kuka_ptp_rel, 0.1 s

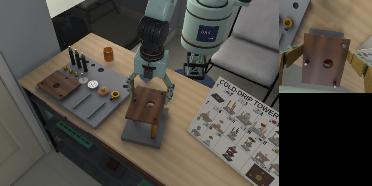R joints 24 47 95 0 39 -14, 788 -343 988, 0 0 -100, 17 98 0, 143. Torso joints 223. Base. Camera 1479 -336 1774, -67 -5 -74, -8 100 1

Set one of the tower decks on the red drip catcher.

PTP_REL {A1 0.00, A2 -0.02, A3 0.07, A4 0.00, A5 -0.06, A6 -0.01}
GRIP(156.2)
